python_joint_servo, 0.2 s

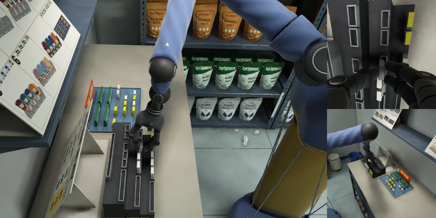R joints 45 123 -78 128 -46 -11 -11, 292 -778 143, 18 -20 -96, -30 92 -24, 8, tips 0 -15 176, 15 15 178, -15 15 178. Torso joints 813. Base. Camera 947 -506 1037, -69 -20 -70, -32 95 5
arm.servo_j([0.778, 2.149, -1.355, 2.242, -0.803, -0.194, -0.191])
arm.gripper.move(0.008)
arm.move_thumb(0.000, -0.015, 0.176)
arm.move_index(0.015, 0.015, 0.178)
arm.move_middle(-0.015, 0.015, 0.178)
torso.move(0.813)
base.move(0.000, 0.000, 0.000)

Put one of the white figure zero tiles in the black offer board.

arm.servo_j([0.786, 2.137, -1.369, 2.237, -0.803, -0.205, -0.186])
arm.gripper.move(0.000)
arm.move_thumb(0.000, -0.007, 0.174)
arm.move_index(0.015, 0.010, 0.176)
arm.move_middle(-0.015, 0.009, 0.176)
